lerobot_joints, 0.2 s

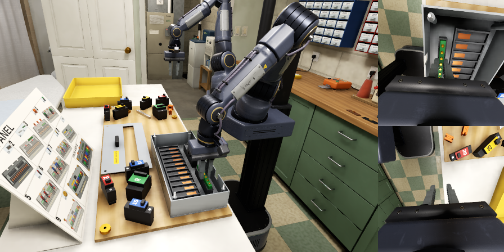R joints -10 0 -20 124 -24 55 94, 315 -300 183, 0 0 -100, 100 -1 0, 28. L joints 55 29 24 103 -41 46 -96, 377 454 60, 0 0 -100, 100 1 0, 11. Torso joints 577. Base. Camera 613 1008 532, -27 -85 -45, -96 27 6
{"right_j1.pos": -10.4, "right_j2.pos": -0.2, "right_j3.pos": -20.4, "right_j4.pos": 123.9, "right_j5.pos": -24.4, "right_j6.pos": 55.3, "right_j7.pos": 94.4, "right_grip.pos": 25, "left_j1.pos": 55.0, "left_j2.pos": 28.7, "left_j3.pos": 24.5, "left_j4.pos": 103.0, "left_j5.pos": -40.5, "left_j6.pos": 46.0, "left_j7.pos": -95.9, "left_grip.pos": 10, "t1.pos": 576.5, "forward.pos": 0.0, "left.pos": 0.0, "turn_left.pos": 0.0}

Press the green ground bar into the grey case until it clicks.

{"right_j1.pos": -10.4, "right_j2.pos": -0.2, "right_j3.pos": -20.4, "right_j4.pos": 123.9, "right_j5.pos": -24.4, "right_j6.pos": 55.4, "right_j7.pos": 94.5, "right_grip.pos": 25, "left_j1.pos": 54.7, "left_j2.pos": 29.9, "left_j3.pos": 23.9, "left_j4.pos": 103.0, "left_j5.pos": -41.3, "left_j6.pos": 45.0, "left_j7.pos": -95.4, "left_grip.pos": 0, "t1.pos": 576.2, "forward.pos": 0.0, "left.pos": 0.0, "turn_left.pos": 0.0}
